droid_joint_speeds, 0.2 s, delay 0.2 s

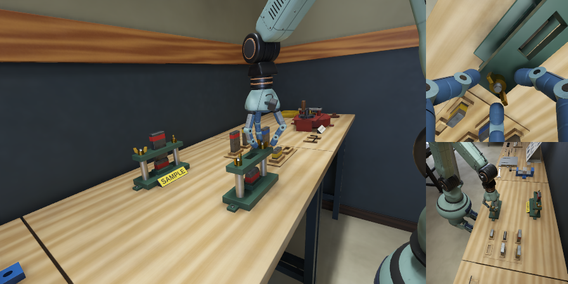R joints 22 1 118 5 52 -37, 339 -139 979, 0 0 -100, 98 20 0, 44, tips 0 -29 146, 26 15 146, -26 15 147. Torso joints 208. Base. Camera 81 411 1160, 60 -75 -28, -79 -61 -9

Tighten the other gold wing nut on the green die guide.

[0.00, 0.02, 0.01, 0.00, -0.04, 0.00, 0.89, 0.000, 0.053, 0.005, -0.036, -0.022, 0.005, 0.041, -0.022, 0.005, 0.000, 0.000, 0.000, 0.00]
